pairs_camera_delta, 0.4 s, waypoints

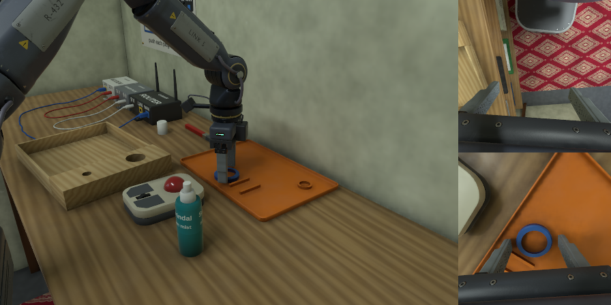R -5 37 864, 1 91 41, 22 -41 89, 73. L -602 -115 631, 1 91 42, -90 19 -39, 110. Base. Camera 419, -1 -91 -42

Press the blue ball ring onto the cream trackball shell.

R: position x=+0 y=+5 z=+2 rotation rx=+0.1 ry=+0.0 rz=-0.1 grip=-30 | L: position x=+0 y=+0 z=+0 rotation rx=+0.1 ry=+0.0 rz=+0.0 | base forward=+0 left=+0 turn_left=+0.0
